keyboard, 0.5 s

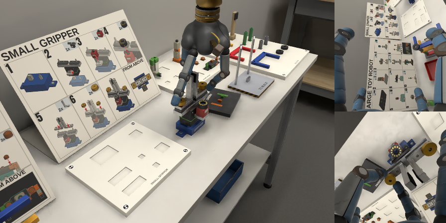R 95 412 718, 0 100 0, -80 0 60, 26, tips 0 -23 179, 134 0 168, 0 23 179, -133 0 167. L -342 201 161, 9 50 86, 96 19 -21, 195, tips 0 110 179, 110 0 179, 0 -110 179, -110 0 179. Camera 1387, -1 58 81, 100 1 0

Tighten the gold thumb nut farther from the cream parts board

R> w1 q48 x18 thumb 0 5 0 index 13 0 -13 middle 0 -5 0 ring -14 0 -10
